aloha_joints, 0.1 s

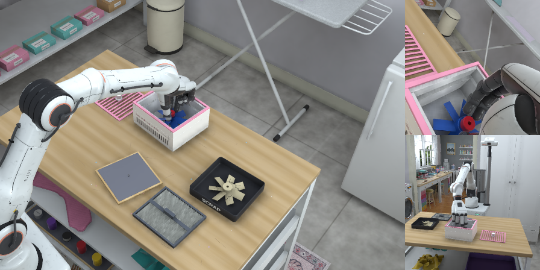R joints -5 30 85 16 39 -55, 759 140 69, 0 -2 -100, 85 52 -1, 30, tips 21 40 177, 34 92 178, 9 92 178, -14 57 94, -30 56 84. Torso joints 450. Base. Camera -117 -863 1318, 50 49 -71, 73 -68 6
[-0.095, 0.518, 1.491, 0.287, 0.684, -0.954, 0.22, 0.021, 0.040, 0.177, 0.034, 0.092, 0.178, 0.009, 0.092, 0.178, -0.014, 0.057, 0.094, -0.030, 0.056, 0.084, 0.450, 0.000, 0.000, 0.000]

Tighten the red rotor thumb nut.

[-0.051, 0.581, 1.395, 0.388, 0.878, -1.339, 0.22, 0.021, 0.040, 0.177, 0.034, 0.092, 0.178, 0.009, 0.092, 0.178, -0.014, 0.058, 0.094, -0.030, 0.056, 0.083, 0.450, 0.000, 0.000, 0.000]
